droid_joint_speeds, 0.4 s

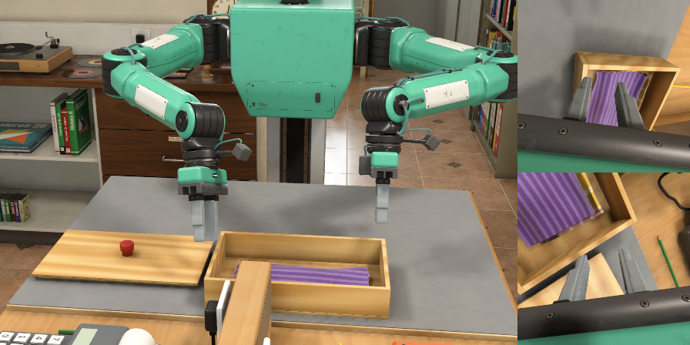R joints 90 17 -92 59 -102 64 -30, 845 -95 116, 44 11 -89, 87 -28 40, 37. L joints 91 37 -89 83 75 -77 -42, 752 224 127, 34 1 -94, 94 1 34, 29. Torso joints 536. Base. Camera 2014 151 711, -92 -12 -37, -12 99 0

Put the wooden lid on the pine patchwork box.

[-0.08, 0.39, 0.08, 0.38, 0.01, -0.10, 0.50, 0.61, 0.01, 0.44, 0.05, 0.66, 0.18, -0.26, 0.17, 0.71, 0.013, 0.000, 0.000, 0.000]
